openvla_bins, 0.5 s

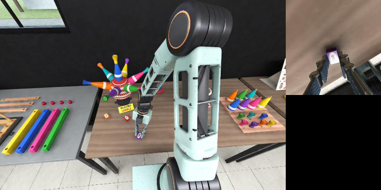R -21 243 666, -11 86 49, 92 27 -27, 26. Base. Camera 661, 0 -70 -71

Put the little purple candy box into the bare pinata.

178 77 107 133 129 127 44 128 128 128
